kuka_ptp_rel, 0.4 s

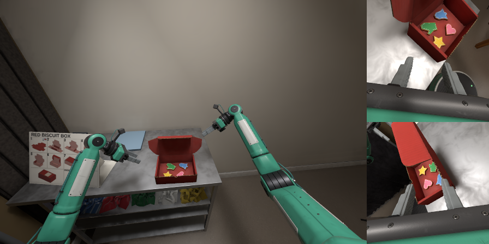R joints 53 24 -19 70 87 -101 -32, 707 -195 1105, -4 80 -60, 86 -28 -43, 47. L joints 33 23 -11 100 67 -99 -25, 622 192 1032, 16 -64 -75, -86 -47 21, 52. Torso joints 726. Base. Camera 146 -10 1539, 85 -9 -52, -11 -99 0

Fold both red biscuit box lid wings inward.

R: PTP_REL {A1 0.04, A2 0.65, A3 -1.69, A4 2.92, A5 -3.80, A6 2.66, A7 -9.87}
R: GRIP(50.5)
L: PTP_REL {A1 15.37, A2 -5.22, A3 -4.37, A4 -21.04, A5 4.73, A6 -2.90, A7 -18.53}
